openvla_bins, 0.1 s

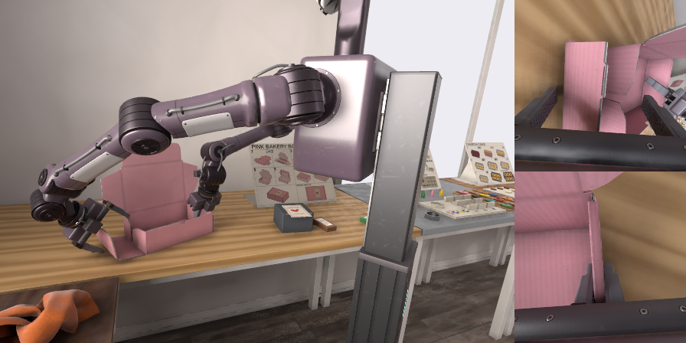R -219 172 1097, -36 77 52, 71 -14 69, 9. L -429 179 878, 35 48 80, 50 -82 28, 110. Base. Camera 1261, 6 -97 -23

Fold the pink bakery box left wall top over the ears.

128 128 128 128 128 128 17 130 125 129 128 128 128 255 128 128 128
